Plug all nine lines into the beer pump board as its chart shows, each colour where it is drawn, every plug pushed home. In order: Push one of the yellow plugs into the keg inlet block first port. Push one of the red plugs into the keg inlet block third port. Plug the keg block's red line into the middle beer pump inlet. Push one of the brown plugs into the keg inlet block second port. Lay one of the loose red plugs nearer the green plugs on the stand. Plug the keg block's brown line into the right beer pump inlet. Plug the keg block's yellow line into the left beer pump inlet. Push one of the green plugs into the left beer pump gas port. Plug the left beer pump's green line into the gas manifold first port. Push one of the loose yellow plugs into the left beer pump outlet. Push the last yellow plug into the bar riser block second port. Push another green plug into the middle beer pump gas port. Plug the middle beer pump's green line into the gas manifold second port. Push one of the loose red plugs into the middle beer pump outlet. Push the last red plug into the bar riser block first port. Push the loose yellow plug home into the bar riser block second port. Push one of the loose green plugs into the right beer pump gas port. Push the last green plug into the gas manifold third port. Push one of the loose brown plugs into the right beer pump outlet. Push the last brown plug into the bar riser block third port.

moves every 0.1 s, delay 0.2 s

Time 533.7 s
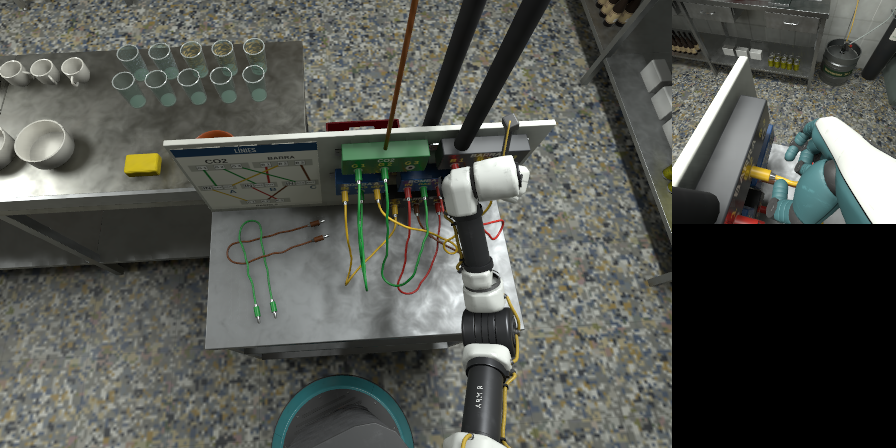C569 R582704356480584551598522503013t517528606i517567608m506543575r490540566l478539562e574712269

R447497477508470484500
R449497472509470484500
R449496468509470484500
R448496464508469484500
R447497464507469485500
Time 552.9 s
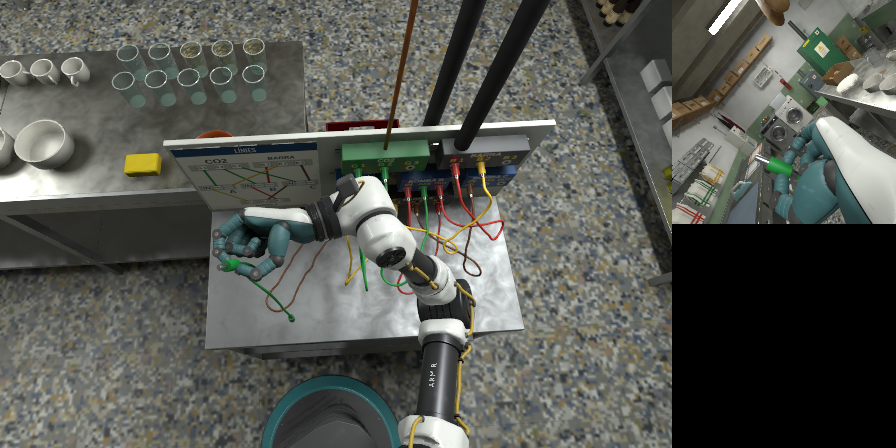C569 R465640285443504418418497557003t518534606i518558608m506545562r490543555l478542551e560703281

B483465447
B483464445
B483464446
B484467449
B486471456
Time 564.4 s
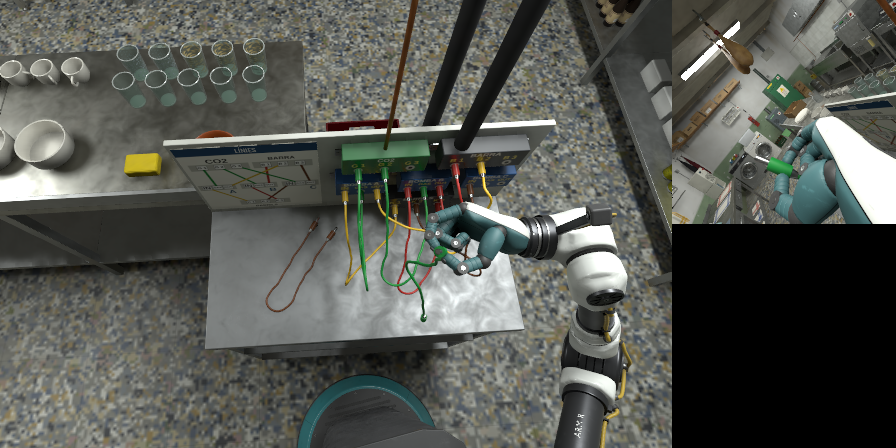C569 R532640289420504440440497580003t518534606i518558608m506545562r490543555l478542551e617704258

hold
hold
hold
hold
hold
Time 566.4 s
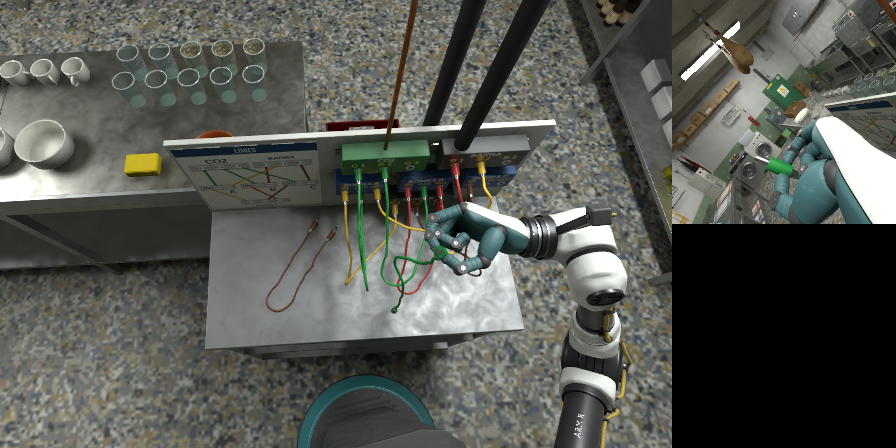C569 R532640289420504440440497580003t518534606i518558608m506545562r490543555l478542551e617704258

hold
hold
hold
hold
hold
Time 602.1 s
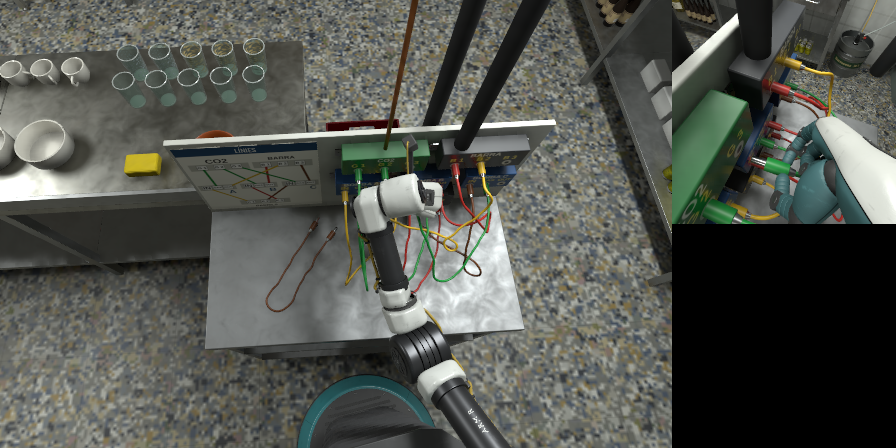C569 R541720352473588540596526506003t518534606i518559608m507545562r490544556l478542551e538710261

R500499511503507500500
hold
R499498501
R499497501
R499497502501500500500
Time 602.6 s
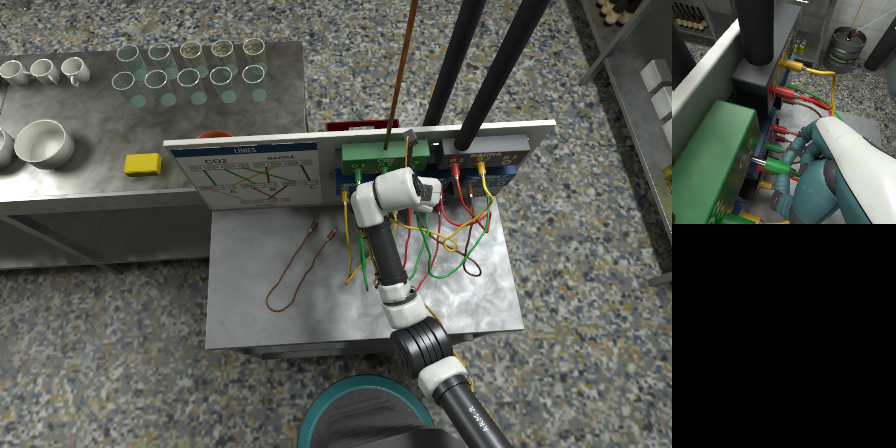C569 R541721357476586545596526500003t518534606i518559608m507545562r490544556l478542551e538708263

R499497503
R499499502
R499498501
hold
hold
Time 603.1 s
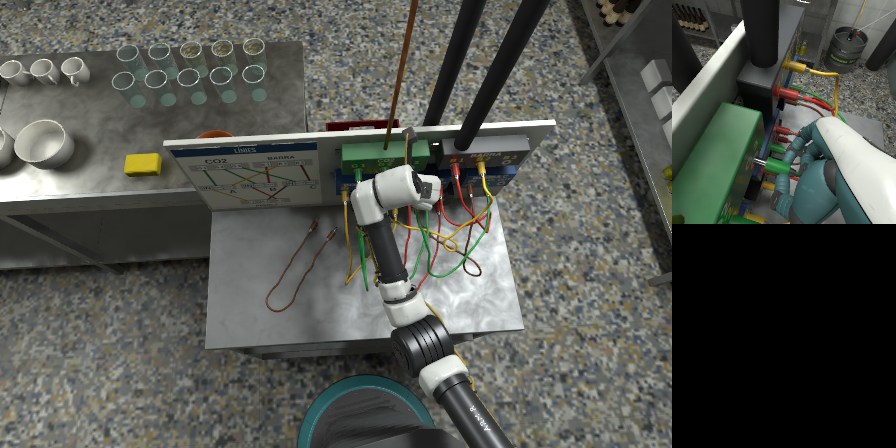C569 R541720358476586546596526500003t517534606i518559608m507545562r490544556l478542551e539707264

Rt502509496
R499497499
R499494500499501500500
R499493501t502512495i503487492
R499494503498501500500t502514493i503485490
R499496505t503516491i504483488
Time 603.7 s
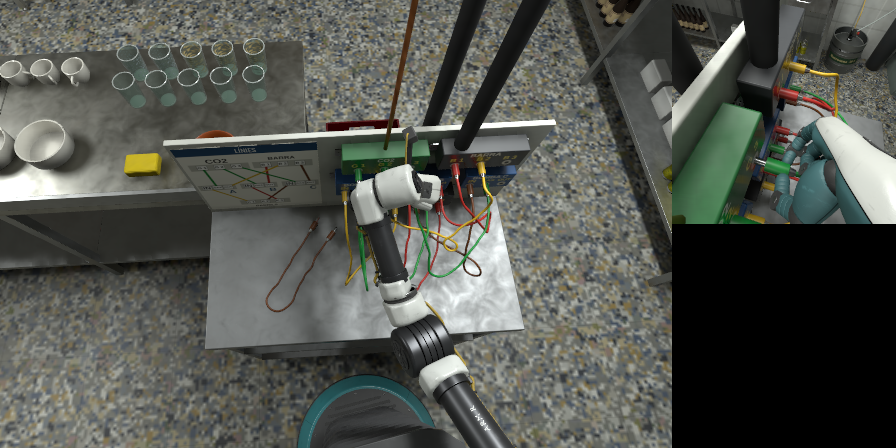C569 R541720358477586545596527499003t518534606i518559608m507545562r490544556l478542551e539705265

R498496508499502500500t503518490i504481487
R496497510499503500500t504520489i504479486
R496496511499504500500t504521488i505479485
R496496512500503500500
R495496515500502500500t505521487i505479486
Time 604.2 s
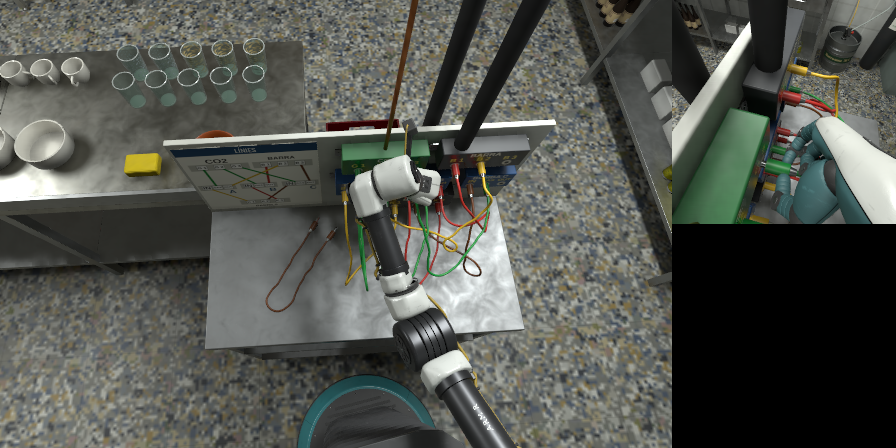C569 R541719361478588543596526495002t516535605i518558607m507545562r490544556l478542551e539699268

R495496516500502500500
R496496515
R497497510501499500500
R498497503502496500500
R498498499502495500500
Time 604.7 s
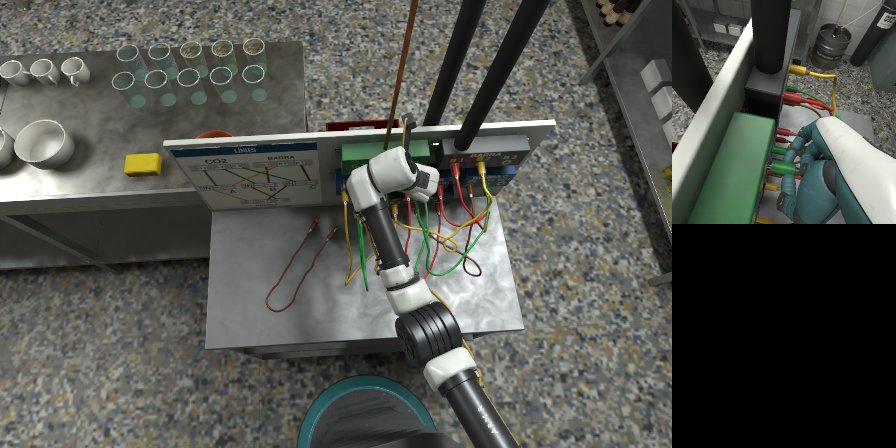C569 R541719362480588543596526490001t511536604i518560608m507545562r490544556l478542551e539695270

R498498498
R498497499
hold
hold
R498499499503499500500
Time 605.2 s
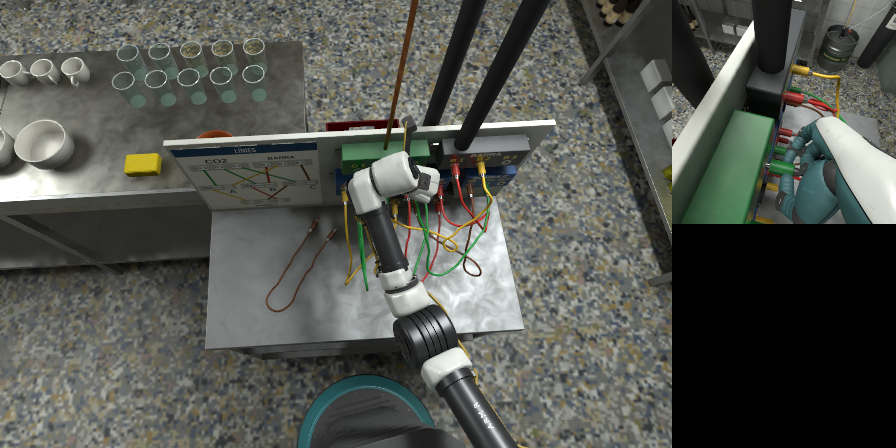C569 R541719362478587544596526495002t513536605i518559608m507545562r490544556l478542551e539700268

R498500498506498500500
R498500500505500500500
R498498504502502499500
R497497508500503499500
R496498512499503500500
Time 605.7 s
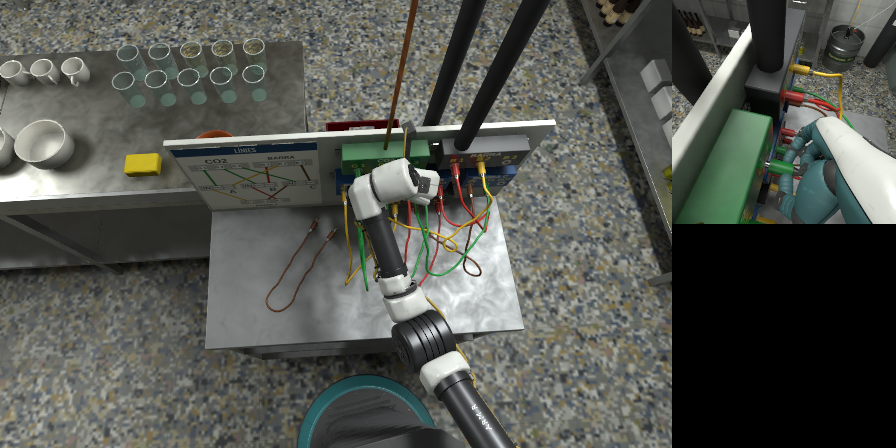C569 R541719362479585548596526496002t513536605i518559608m507545562r490544556l478542551e538702266

R496498514499503500500t507520488i505477485
R496498516500502500500
R496499513500501500500
R496499513
hold
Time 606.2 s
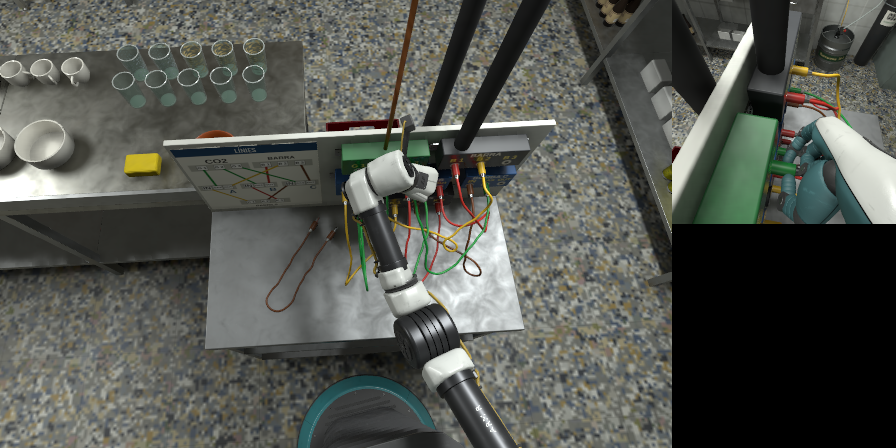C569 R541719364482586548596526491001t511536604i518560608m507545562r490544556l478542551e538696269

R496499512
R497499506501497500500
R498499500501496500500
R498499498501496500500
R498499498
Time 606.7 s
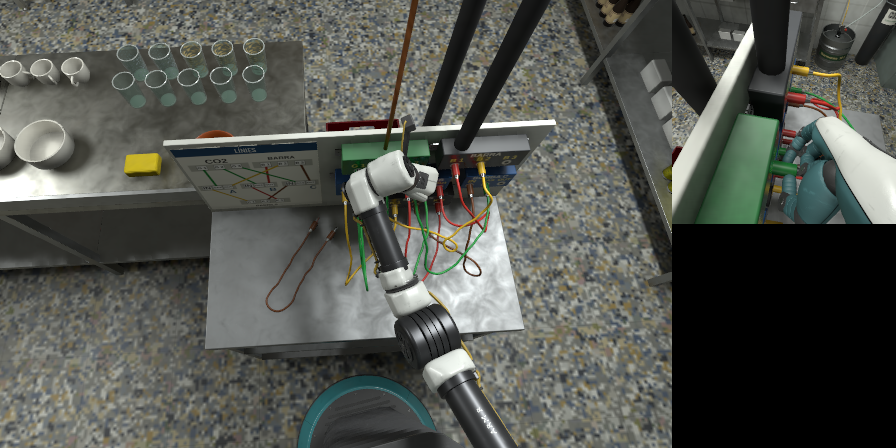C569 R541719364480585549596526493001t511536604i518559608m507545562r490544556l478542551e539698269

hold
hold
R497498500
hold
hold
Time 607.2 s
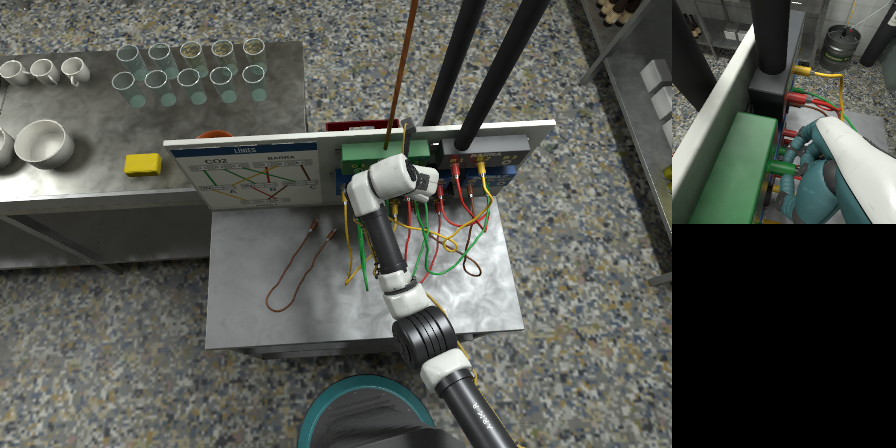C569 R541719363480585549596526494001t513536605i519559608m507545562r490544556l478542551e538700268

Rt507518490i504479487m500499501r500499501
Rt506509496i502490494m500499505r500498504l501498502
Rt505497501i500502499m500499509r500498507l501499505
Rt504492503i498507500m499501508r500498508l501498505
Rt504490503i498507500m500500506l500499503
Rt502493501i499506500m500500503r500499504l500500502
Rt501498499i500502500m500500503r499500503l500500502
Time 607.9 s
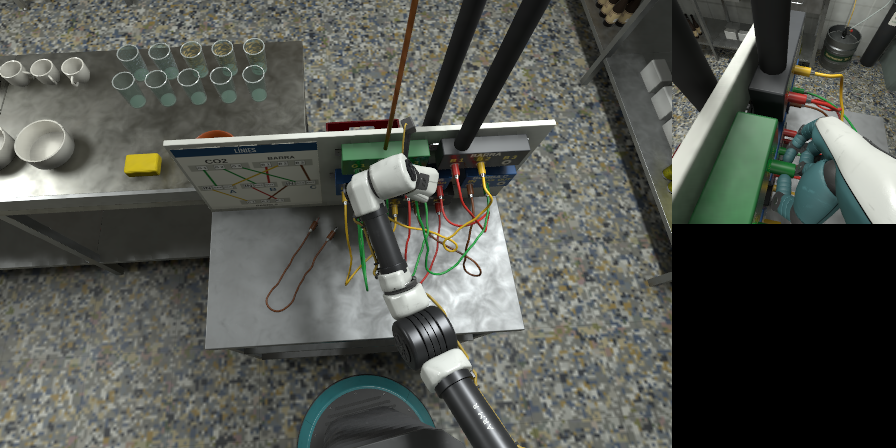C569 R540719364479585549596526495009t517530607i518564608m506545571r490541564l479540556e538700268

R499500498t499501499i500499500m500500503r499500503
R501493494m500499503l500500502
R505480486r500500501l500500501
R507465475501500499500r500500499l500499501
R507455464503499499500m500500499
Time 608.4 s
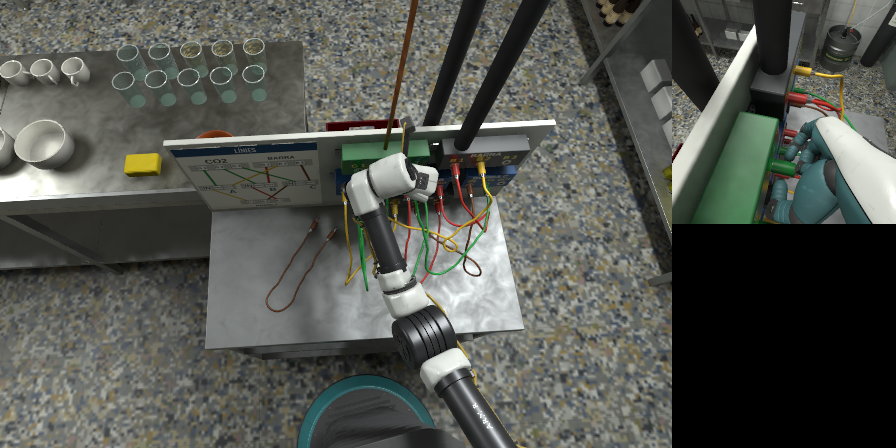C569 R541718363479585548596526495013t517527606i517567608m506543575r489540568l479540559e538701267

R511459457506498498500r500500498
R519471455511497496500
R532490462515497493500
R549508478519498489500
R562518489523498486500
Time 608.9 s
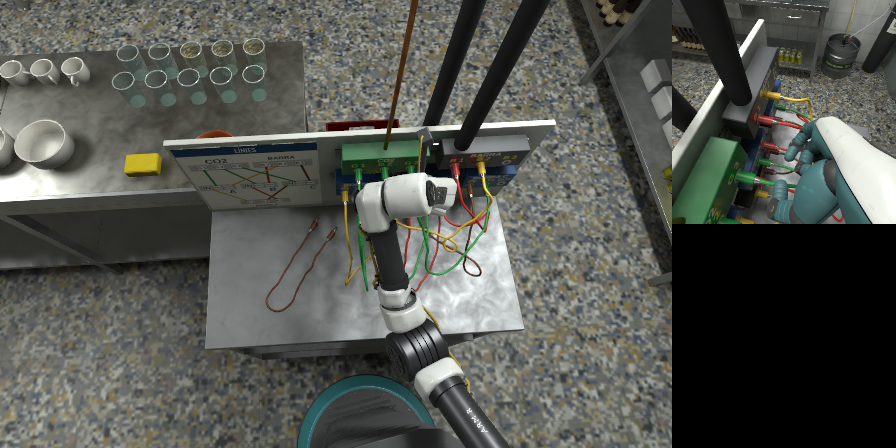C569 R547701346481580557597523501013t517527606i517566608m506543575r490540566l478539559e536714258

R568522489525497484500
R561518476521498486500
R545513456512504494500
R529510441503509503500
R517510435495513511500
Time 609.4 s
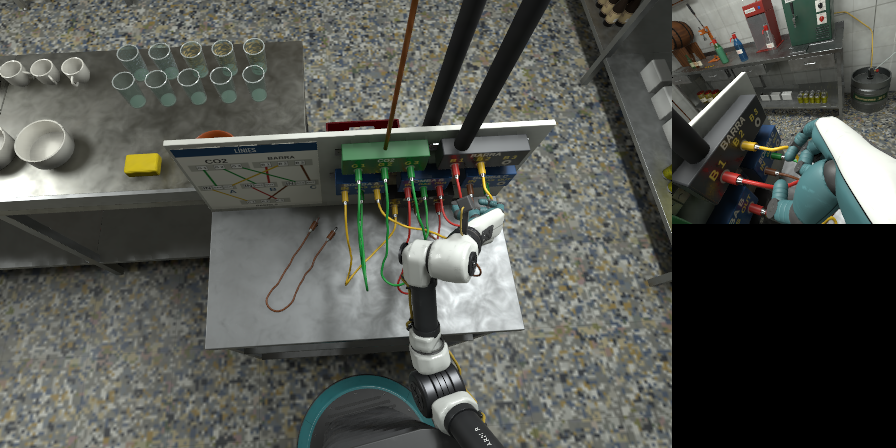C569 R577709338493559581600501509013t517527606i517566608m506543575r490540566l478539559e556739238

R511511438491514513500
R509511445491514513500
R510511453493512510500
R511508461495509507500
R510505471497506504500
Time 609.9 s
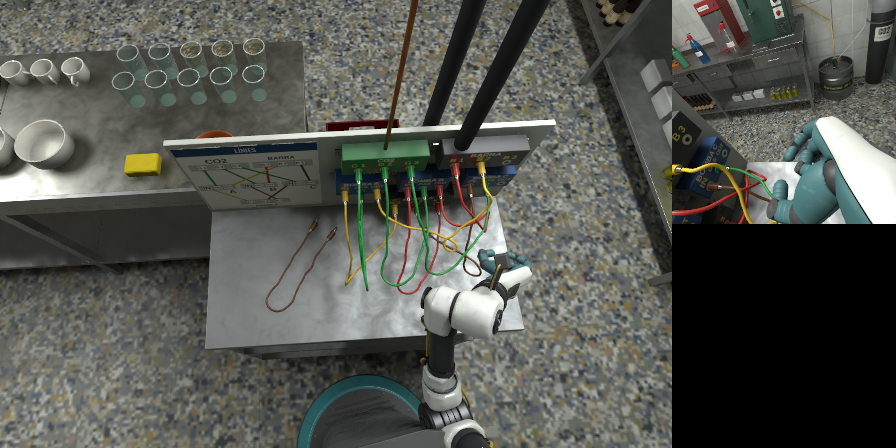C569 R586715309498564577598517488013t517527606i517566608m506543575r490540566l478539559e556744226

R506501483
R501500494
hold
hold
hold
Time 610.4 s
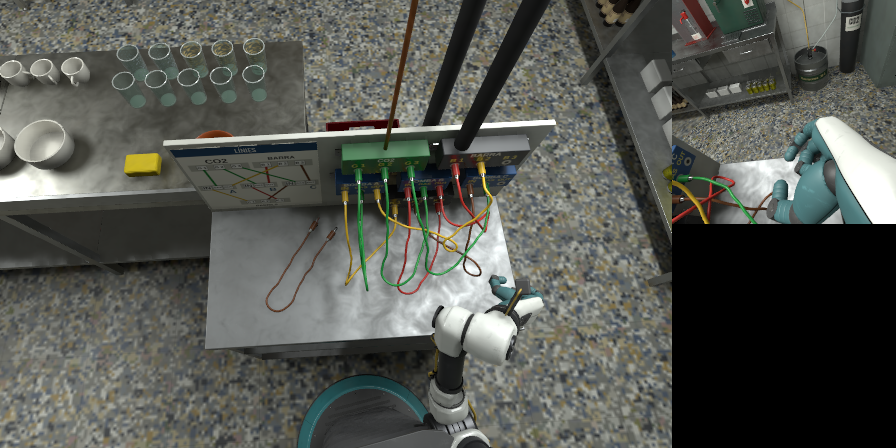C569 R590717299500566575596521481013t517527606i517566608m506543575r490540566l478539559e558746223

hold
B501501501
B504507506
B510517513
B516529522
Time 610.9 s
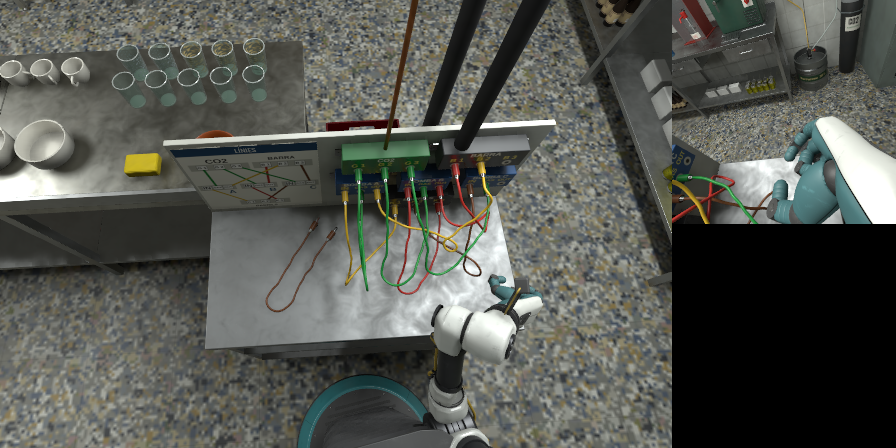C569 R589717300500566575596521481013t517527606i517566608m506543575r490540566l478539559e557745224

B521539529
B525546535
B529552539
B531557543
B532559545
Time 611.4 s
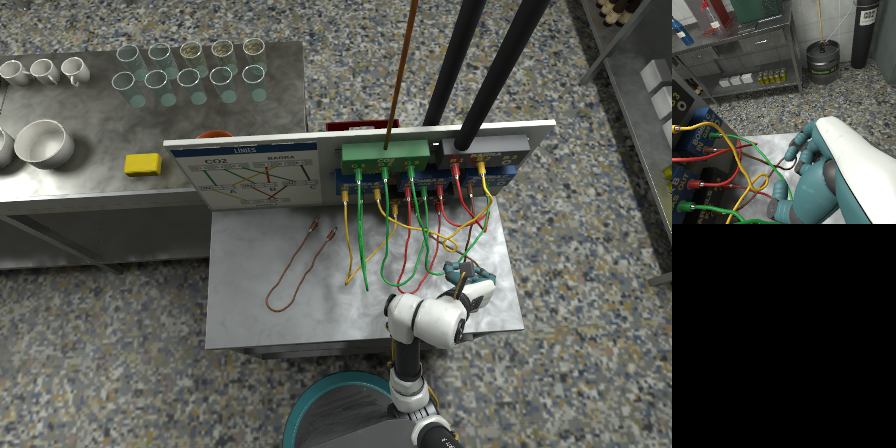C569 R556717310493566575597521491013t517527606i517566608m506543575r490540566l478539559e528745232

B532559545
B531557544
B529553541
B526548537
B522541531
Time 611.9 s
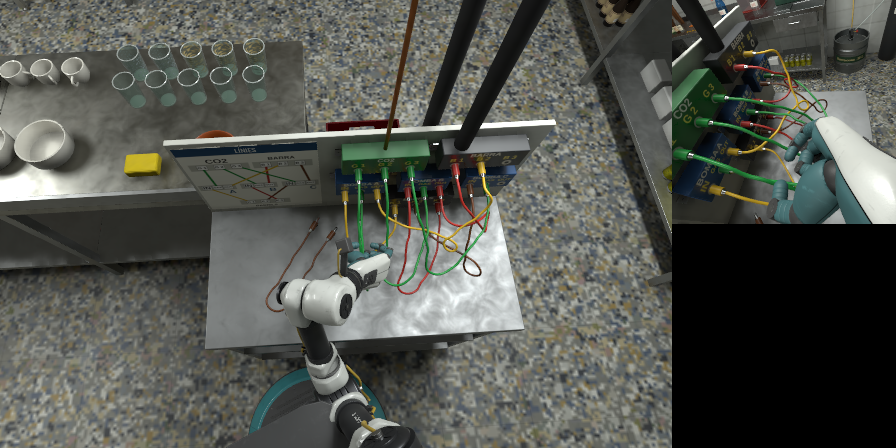C569 R502717321481566572598521506013t517527606i517566608m506543575r490540566l478539559e488745239

B517531524
B512521517
B506511509
hold
hold
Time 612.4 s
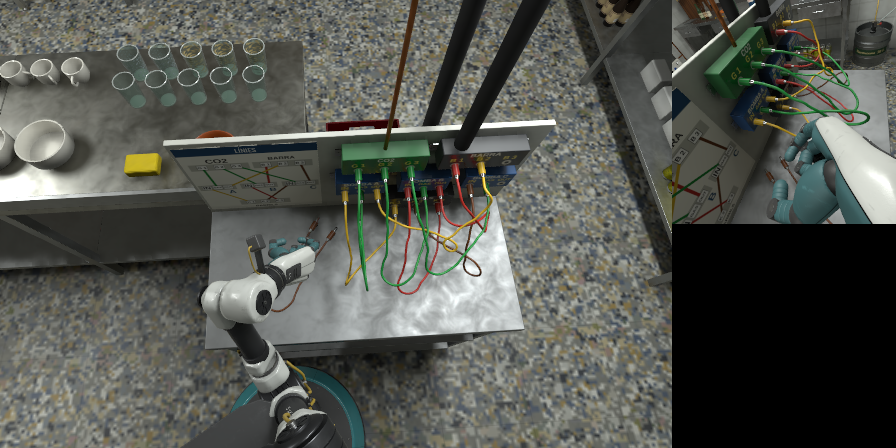C569 R470717322475566570597521515013t517527606i517566608m506543575r490540566l478539559e468746240

hold
hold
hold
hold
hold
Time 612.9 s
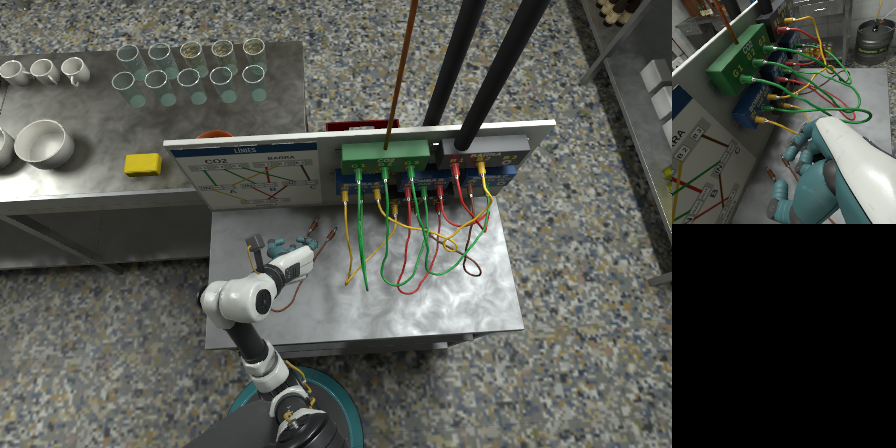C569 R471717322474566570597521515013t517527606i517566608m506543575r490540566l478539559e468745240

hold
R503510509500503499500
R504522518500506498500
R503537527500510499500
R499545529501513501500
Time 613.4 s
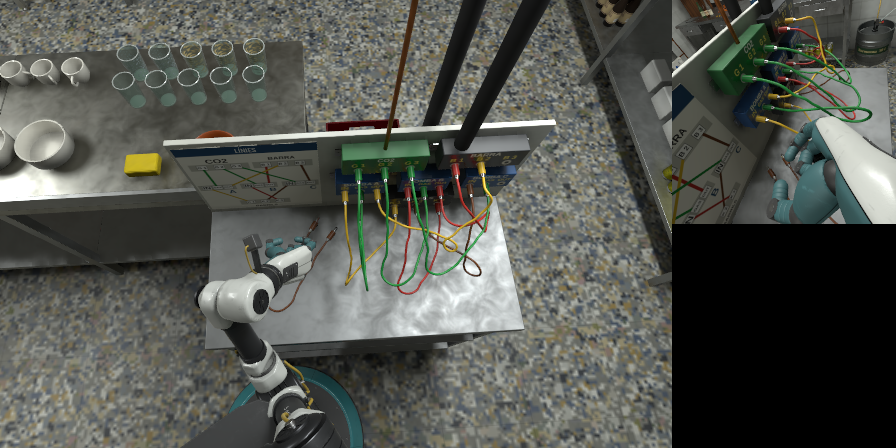C569 R471719324477566571597520513013t517527606i517566608m506543575r490540566l478539559e472746241

R489553527501514504500
R479558523501514506500
R473560518498513506500
R476558516494513505500
R497553517488514500500
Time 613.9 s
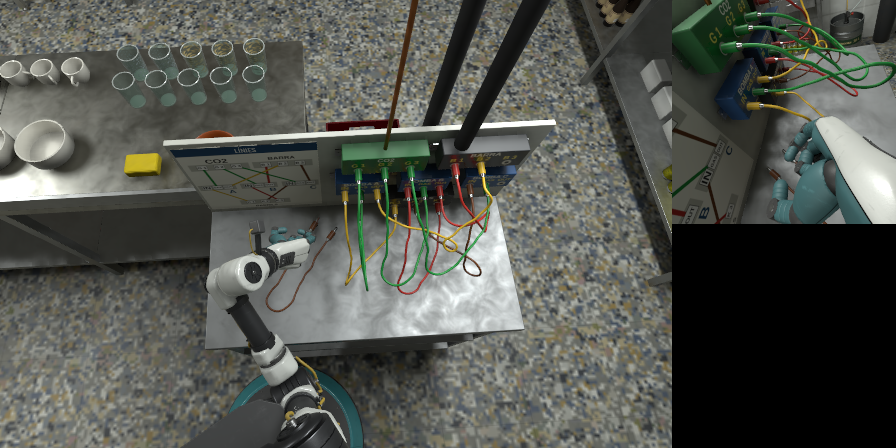C569 R468744338489565575597525492013t517527606i517566608m506543575r490540566l478539559e473747240

R522547519482516495500
R542538516480517493500
R548530511481516493500
R545527503484514493500
R536526497487512494500
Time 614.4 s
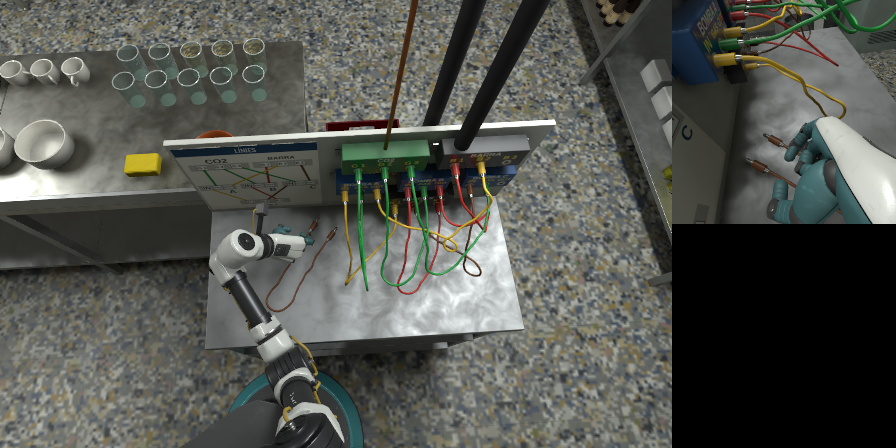C569 R475769346510581558592515463013t517527606i517566608m506543575r490540566l478539559e476741257

R523526493491509496500
R513524493494506498500
R506516494497503499500
hold
hold
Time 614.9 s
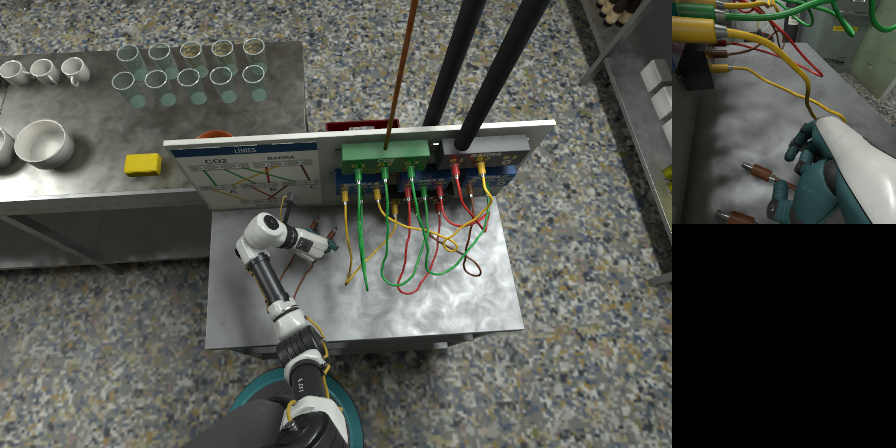C569 R489783344524588540585500447013t517527606i517566608m506543575r490540566l478539559e479739263

hold
R502505502
R504511506500501500500
R506515508500502500500
R505514509501502500500
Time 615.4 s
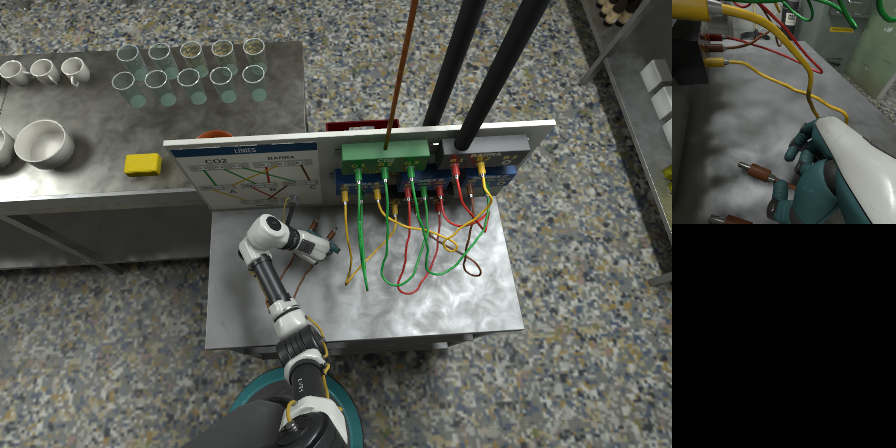C569 R490786345525589539584500446013t517527606i517566608m506543575r490540566l478539559e479738264

R505514508
R505511508
R504507505
R503503503500500500500
R501501501
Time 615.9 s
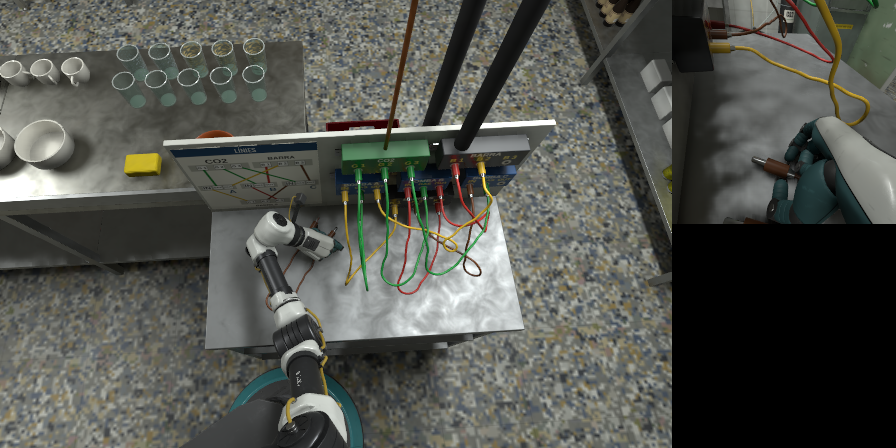C569 R493792349526588539583500445012t517527606i517566608m506543574r490540566l478539559e477735269

hold
R501501499
Rt501504501i501495501
Ri501495500
Ri500495500
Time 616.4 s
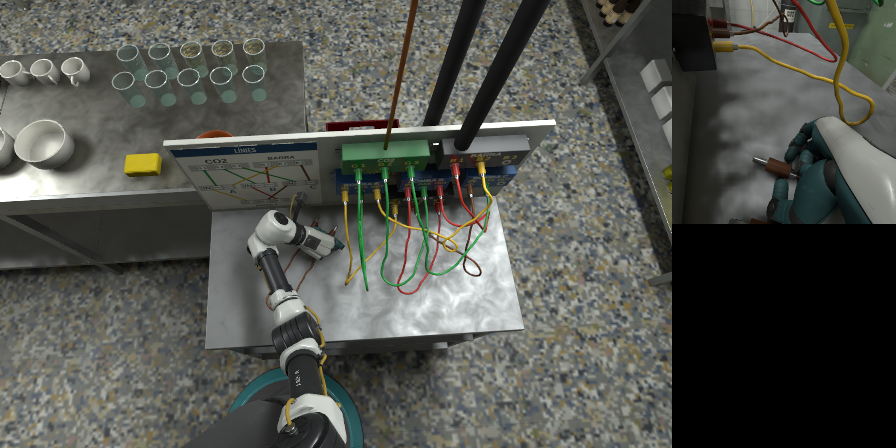C569 R493793350526588539583500445011t517528606i518565608m506543574r490540566l478539559e477734270

Rt499503500i500495500
Rt499502500i500495500
Rt499498500i500499500
Rt500508496i501492496m500500498r500500499l501500499
Rt501517491i503484490m500500497r500500497l501500497
